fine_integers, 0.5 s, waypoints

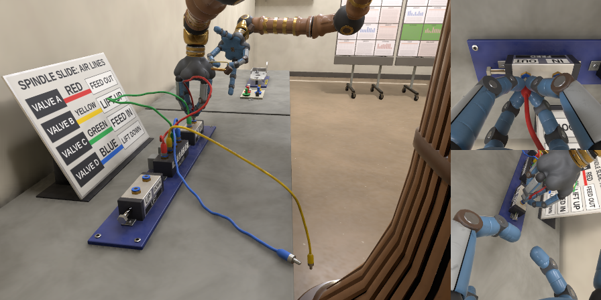R 586 -461 214, 22 84 -49, 97 -24 2, 27, tips 0 -24 163, 146 0 157, 0 23 163, -146 0 158. L 648 -241 99, 6 1 -100, -71 71 -3, 7, tips 0 13 178, 12 -3 179, -3 -14 178, -15 1 179. Base. Camera 359 855 414, 15 -91 -38, -99 -16 0
58622,-46058,21395,-17898,-14206,-10657,2744,0,-2379,16295,14618,-18,15746,-38,2325,16277,-14585,-7,15752,64764,-24150,9886,-11781,28457,-171,734,0,1269,17825,1234,-277,17873,-279,-1425,17810,-1451,116,17889,0,0,0

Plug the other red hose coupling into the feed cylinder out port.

58658,-46074,21384,-17898,-14202,-10653,2735,0,-2362,16309,14654,-10,15716,-37,2403,16296,-14633,-7,15792,64776,-24152,9071,-11768,28462,-191,0,0,-1824,15422,-3261,26,13975,25,2773,14110,3147,17,13990,15,-10,-2
